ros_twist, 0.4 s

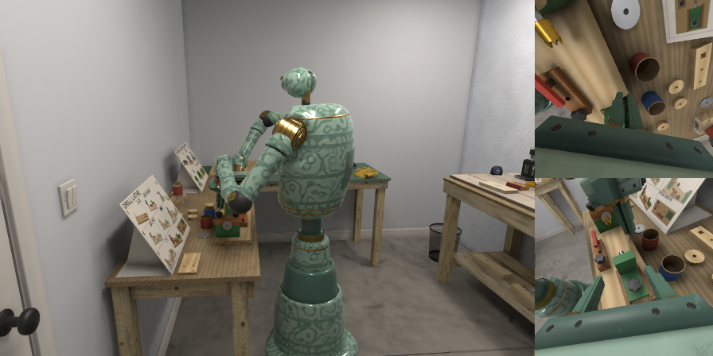R 401 3 127, -20 79 -58, 97 23 -1, 72. L 395 156 105, 19 -13 -97, 96 -18 21, 5. Base. Camera -365 1502 619, 35 -90 -24, -93 -36 -1

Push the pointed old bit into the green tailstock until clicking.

right_twist: {linear: {x: -0.012, y: 0.096, z: -0.019}, angular: {x: 0.02, y: -0.01, z: 0.41}}
right_gripper: {position: 0.072}
left_twist: {linear: {x: -0.079, y: -0.002, z: -0.001}, angular: {x: -0.46, y: 0.31, z: 0.48}}
left_gripper: {position: 0.000}
cmd_vel: {linear: {x: 0.000, y: 0.000}, angular: {z: 0.000}}
